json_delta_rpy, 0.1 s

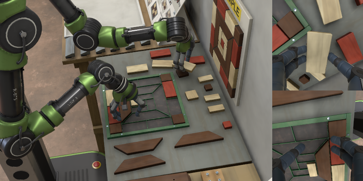R 346 -101 63, 0 0 -100, -100 4 0, 53, tips 0 -35 145, 12 35 146, -12 35 146. L 616 139 61, 0 1 -100, 64 77 1, 40, tips 0 28 145, 12 -29 146, -12 -29 146. Base. Camera 323 -1065 1107, 5 72 -69, 99 -14 -8

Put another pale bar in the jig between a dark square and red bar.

{"right": {"position": {"x": 0.3, "y": 0.2, "z": -0.1}}, "left": {"position": {"x": -12.3, "y": -28.5, "z": 0.2}, "rotation": {"roll": -0.4, "pitch": 0.2, "yaw": -7.4}, "grip": 0.20}}
